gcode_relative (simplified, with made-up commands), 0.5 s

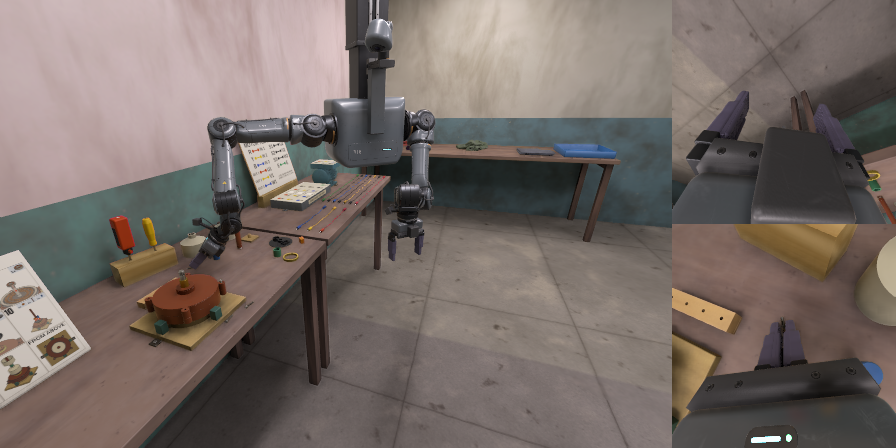R 204 -747 831, -11 -70 -71, -99 16 -1, 8. L 462 -44 867, 0 0 -100, 7 -100 0, 94. Base. Camera 1300 -553 1374, -88 28 -38, 31 95 -3

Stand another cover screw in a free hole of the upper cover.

T1 G91 G1 X31.4 Y-2.3 Z22.9 A12.6 B-13.8 C-5.7 S0.0
